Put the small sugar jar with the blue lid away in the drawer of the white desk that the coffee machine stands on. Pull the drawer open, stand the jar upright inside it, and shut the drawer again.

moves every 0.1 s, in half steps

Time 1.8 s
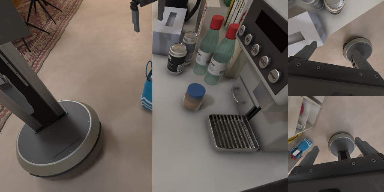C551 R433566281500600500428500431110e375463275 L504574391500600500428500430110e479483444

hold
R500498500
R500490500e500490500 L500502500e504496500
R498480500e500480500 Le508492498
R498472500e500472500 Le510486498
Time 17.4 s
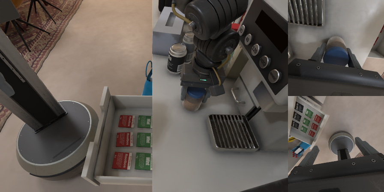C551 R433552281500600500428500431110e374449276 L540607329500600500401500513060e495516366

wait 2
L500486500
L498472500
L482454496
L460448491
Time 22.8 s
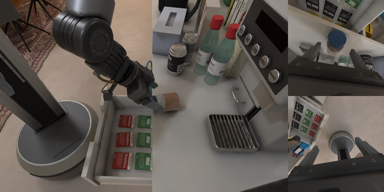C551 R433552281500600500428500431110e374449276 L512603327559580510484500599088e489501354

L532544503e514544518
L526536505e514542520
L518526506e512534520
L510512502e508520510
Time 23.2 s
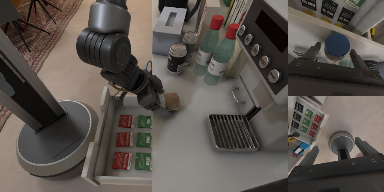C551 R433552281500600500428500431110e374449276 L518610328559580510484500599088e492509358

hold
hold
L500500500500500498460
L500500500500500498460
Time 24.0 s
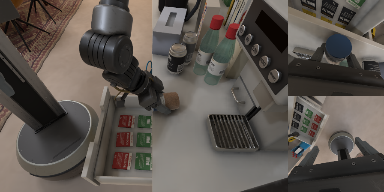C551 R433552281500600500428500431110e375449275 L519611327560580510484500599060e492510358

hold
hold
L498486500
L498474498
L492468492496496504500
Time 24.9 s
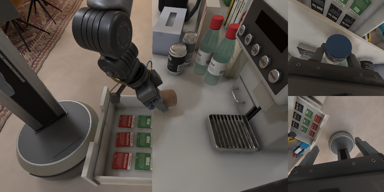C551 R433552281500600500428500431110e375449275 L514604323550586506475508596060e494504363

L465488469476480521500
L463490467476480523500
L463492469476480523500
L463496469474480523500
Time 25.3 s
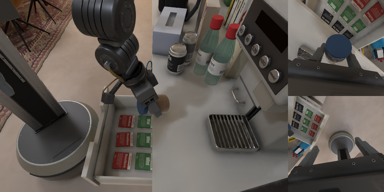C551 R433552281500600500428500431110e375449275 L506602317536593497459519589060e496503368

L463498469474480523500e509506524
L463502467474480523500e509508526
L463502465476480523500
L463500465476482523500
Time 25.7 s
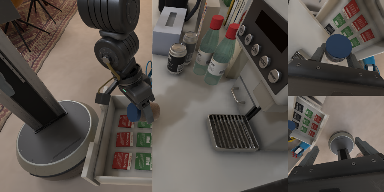C551 R433552281500600500428500431110e374449276 L499602310522596484442526577060e497505372

L463502467474480523500
L463502465474480523500
L463502467476480523500
L465502467476480523500
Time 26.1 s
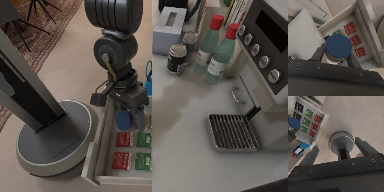C551 R433552281500600500428500431110e374449276 L491603303510595469428528563060e499511378

L467504469474480523500
L471506471474480523500
L475510475474480523500e503536528
L475518477474482523500
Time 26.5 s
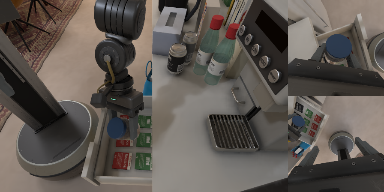C551 R433552281500600500428500431110e374449276 L485605296500589453415525546060e500518383

L477526476476480523500
L482540480476480523500
L488554484474480523500
L492564490474480523500
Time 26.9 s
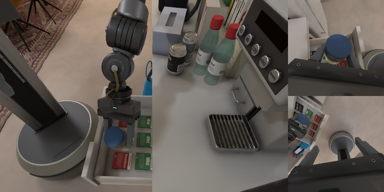C551 R433552281500600500428500431110e374449276 L481613292494579438406516530060e499531390

L496570494474480523500
L500570496474480521500e479578526
L500572498476480521500e474576519
L500574500480484516500e472572509
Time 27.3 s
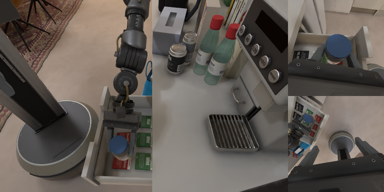C551 R433552281500600500428500431110e374449276 L481628290493565425401505514060e495547395

L500574500486490510500
L498560500
L498540500498498502500
L498518500
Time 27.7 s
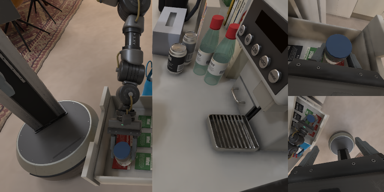C551 R433552281500600500428500431110e374449276 L481640290493560421400500509060e490558394

hold
hold
hold
L498508502
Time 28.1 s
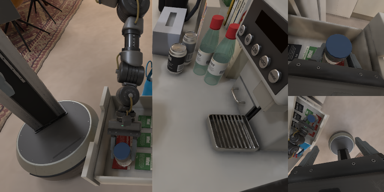C551 R433552281500600500428500431110e374449276 L481641290493560421400500509060e490558394

L498516500
L496522500
L496520500
L496514500
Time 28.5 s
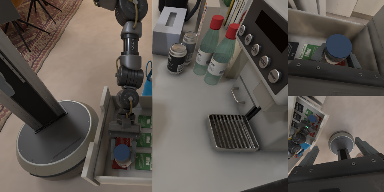C551 R433552281500600500428500431110e374449276 L480646290493560421400500509060e488561393

L500508500
L500506500
L500504500500500500516
hold
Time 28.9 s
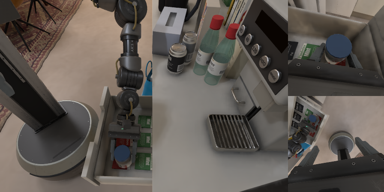C551 R433552281500600500428500431110e374449276 L480647290493560421400500509071e487562392

hold
hold
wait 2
L500486502
L500470504
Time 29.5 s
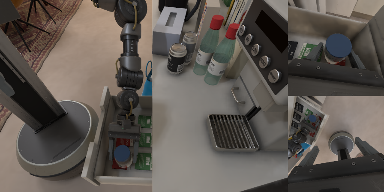C551 R433552281500600500428500431110e374449276 L480646291493560421400500509076e488562393

L500440506
L496418512502500500500e531442529
L497402528516498498500e541416529
L487406542528496495500e539410523
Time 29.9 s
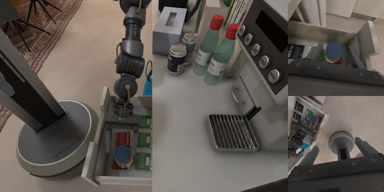C551 R433552281500600500428500431110e374449276 L480631294494564423400500508076e494550398

L465428545536496493500e530420501
L437456543538496493500
L411486536538496493500
L395510530538496493500
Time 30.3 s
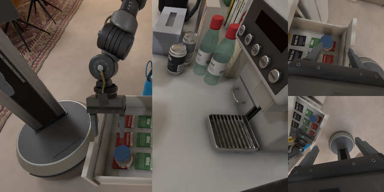C551 R433552281500600500428500431110e374449276 L468620303500581441400503505076e498538394

L385520527538496493500e481490362
L387520526538496493500e464488339
L397528526536494491500e444498333
L411540524532494487500e429510342
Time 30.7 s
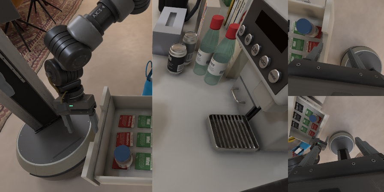C551 R433552281500600500428500431110e374449276 L446624308506593463400508503076e491537365

L446562515520496482500e425532382
L484580504509498476500
L502570502504500480500
L504544502500500486500
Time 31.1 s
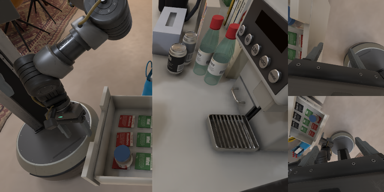C551 R433552281500600500428500431110e374449276 L440638310520594472402522502076e479546348

L502520500
hold
hold
hold
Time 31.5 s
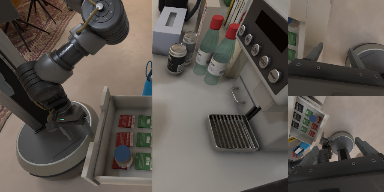C551 R432552281500600500428500431110e374449276 L440641310523593472403524502076e477548347

L510500500
L518500500
L526500499
L532500499
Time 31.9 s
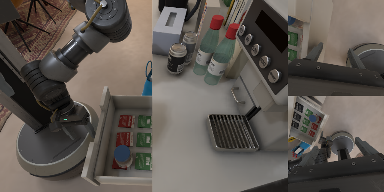C551 R433552281500600500428500431110e374449276 L443641310523593472403524502076e479547350

L544502499500500494500
L556504499500500486500
L584508498499500476500
L602510498499500472500e510488510
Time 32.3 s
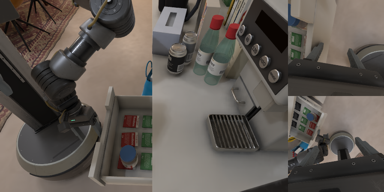C551 R432552281500600500428500431110e374449276 L452642310529591472405531503073e482546353

L612510497499498470500e508488508
L614510497499498468500e508492508
L610508498499498468500e506496508
L610508496499498468500e508506518
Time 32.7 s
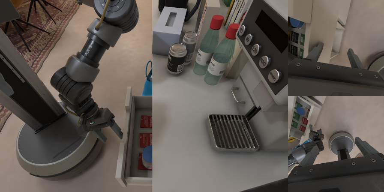C551 R432552281500600500428500431110e374449276 L472644309547584471413549503074e484544355

L612506496499498468500e508510522
L606504496499498468500e506512520
L592502498499498472500e506510518
L576500498500498478500e504504512
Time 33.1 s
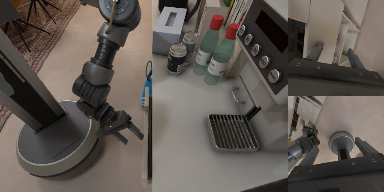C551 R432552281500600500428500431110e374449276 L491646309562573471424565503074e485547359

L556498497500498486500e504500508
L544496497498498490500e504498508
L538496497e506498510
L538494497e506498512
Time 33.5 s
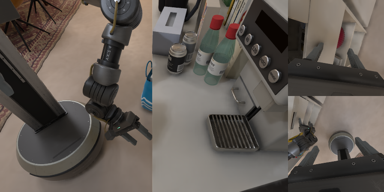C551 R432552281500600500428500431110e374449276 L499646309566569471428569502074e486547361

L532494497e506500514
L524494497500500496500e504502512
L518494498e502504510
L518494498e502502508
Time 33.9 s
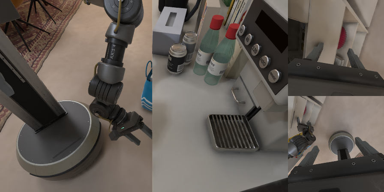C551 R432552281500600500428500431110e374449276 L502646309566569471428570503074e487548364

L520494498e502500506
L520494498
L520494498
L520494498
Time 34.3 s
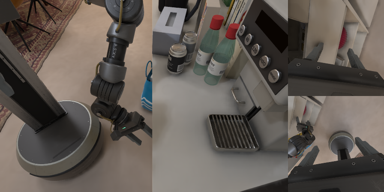C551 R432552281500600500428500431110e374449276 L503646309566569471428570503073e488548365

L522494498
hold
L524496497
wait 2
L516490502500498496538
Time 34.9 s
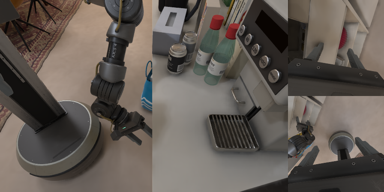C551 R432552281500600500428500431110e374449276 L503646309566569471428570503073e488548365

L506482506
L488466516498498494500
L477444525
L463438531498496490500e507518536
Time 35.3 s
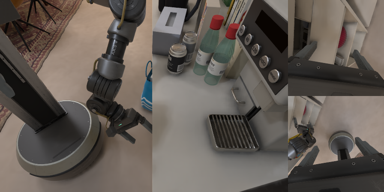C551 R433552281500600500428500431110e374449276 L500641311567568471429570502110e489547369

L443450531500498494500e489556546
L448460523500500494500e475580551
L460470517e463592553
L466474511e447606559
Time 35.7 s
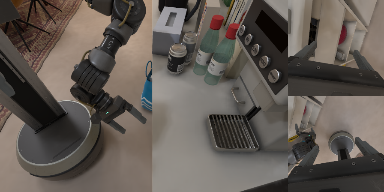C551 R433552281500600500428500431110e374449275 L489632317569567471431572502110e485561379

R500498502 L470476513e432616573
L474476517498500496500e428602576
L470472521e432582572
L460464523500500496500e434566569
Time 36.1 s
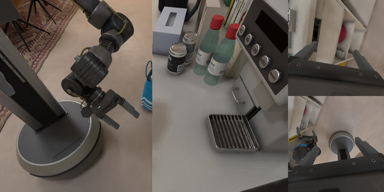C551 R433552281500600500428500431110e374449276 L483627320569566470432573502110e472581394

R498500498 L456462523500498496500e445548559
L466470519e463530537
L480482510
hold
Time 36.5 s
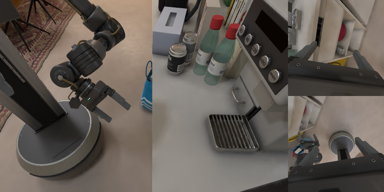C551 R432552281500600500428500431110e374449276 L477622323570565471433574502110e463589403

L498498500
hold
hold
hold
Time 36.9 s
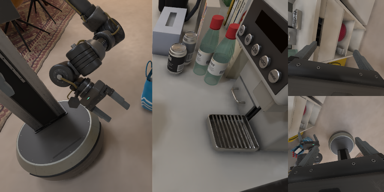C551 R432552281500600500428500431110e374449276 L476621323571564471433574501110e462589403

hold
hold
hold
hold
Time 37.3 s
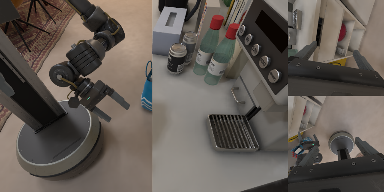C551 R433552281500600500428500431110e374449276 L476621323571564471433574501110e462589403

done
